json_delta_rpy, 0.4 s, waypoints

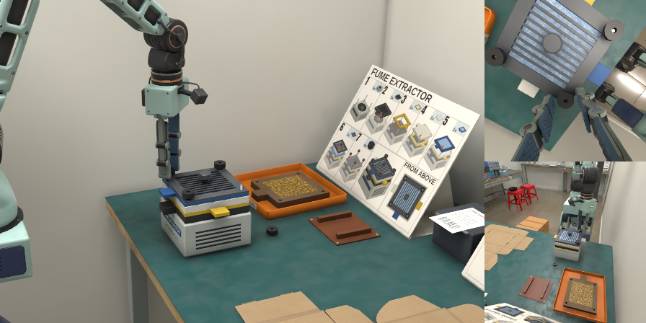R 425 113 156, 0 0 -100, -66 -75 0, 35. Base. Camera -48 -1366 806, 37 85 -38, 92 -39 1

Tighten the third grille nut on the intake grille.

{"arm": {"position": {"x": -0.6, "y": -0.2, "z": -0.8}, "rotation": {"roll": -0.1, "pitch": 0.0, "yaw": 38.0}, "grip": 0.14}, "base": {"forward": -0.1, "left": -0.1, "turn_left": 0.0}}
